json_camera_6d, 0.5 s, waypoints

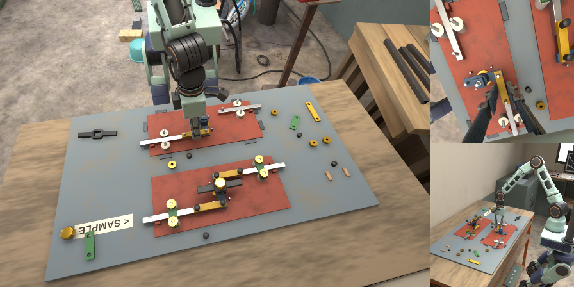R -64 -42 680, -2 52 85, 21 84 -51, 25. Base. Camera 615, 2 -52 -85
{"arm": {"position": [-0.064, -0.042, 0.680], "rotation": [0.978, -0.167, 0.127, 0.209, 0.837, -0.505], "gripper": 0.025}, "base": [0.000, 0.000, 0.000]}

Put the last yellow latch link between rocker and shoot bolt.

{"arm": {"position": [-0.062, -0.059, 0.654], "rotation": [0.979, -0.163, 0.125, 0.204, 0.838, -0.506], "gripper": 0.025}, "base": [0.000, 0.000, 0.000]}
